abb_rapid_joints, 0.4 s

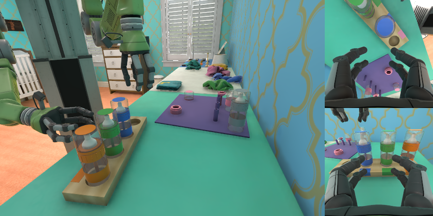R joints -15 -43 71 33 -87 54 134, 449 81 96, 51 85 -14, 86 -51 0, 61, tips 19 -39 147, 18 38 146, -18 38 147, -18 -39 147. L joints 11 -28 87 55 64 -152 66, 453 267 201, 1 0 -100, -97 -23 -1, 53, tips 18 35 147, 18 -35 147, -18 -34 147, -18 35 146. Torso joints 715. Base. Camera 925 160 322, -85 33 -40, 38 92 -5
T_ROB_R: MoveAbsJ [-15.1,-42.8,71.3,33.3,-87.0,54.0,134.0], vmax, fine, tool0;
T_ROB_R: g_MoveTo 61.2;
T_ROB_R: Set_thumb [19.0,-39.1,146.5];
T_ROB_R: Set_index [18.4,38.1,146.4];
T_ROB_R: Set_middle [-18.4,38.4,146.7];
T_ROB_R: Set_ring [-18.4,-38.7,146.6];
T_ROB_L: MoveAbsJ [10.8,-28.0,87.4,55.4,63.7,-151.8,65.9], vmax, fine, tool0;
T_ROB_L: g_MoveTo 53.4;
T_ROB_L: Set_thumb [18.4,34.5,146.6];
T_ROB_L: Set_index [18.4,-34.9,146.8];
T_ROB_L: Set_middle [-18.4,-34.4,147.1];
T_ROB_L: Set_ring [-18.4,34.5,146.4];
Set_torso [714.9];
Set_base [0.0,0.0,0.0];

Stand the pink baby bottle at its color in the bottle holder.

T_ROB_R: MoveAbsJ [-15.1,-43.4,72.3,32.9,-87.0,53.9,134.1], vmax, fine, tool0;
T_ROB_R: g_MoveTo 61.3;
T_ROB_R: Set_thumb [19.0,-38.9,146.5];
T_ROB_R: Set_index [18.4,38.8,146.4];
T_ROB_R: Set_middle [-18.4,38.4,146.8];
T_ROB_R: Set_ring [-18.4,-39.6,146.6];
T_ROB_L: MoveAbsJ [12.9,-26.9,86.1,56.1,64.7,-153.3,64.9], vmax, fine, tool0;
T_ROB_L: g_MoveTo 53.1;
T_ROB_L: Set_thumb [18.4,34.9,146.7];
T_ROB_L: Set_index [18.4,-35.5,146.7];
T_ROB_L: Set_middle [-18.4,-34.3,147.1];
T_ROB_L: Set_ring [-18.4,34.4,146.5];
Set_torso [713.0];
Set_base [0.0,0.1,0.0];
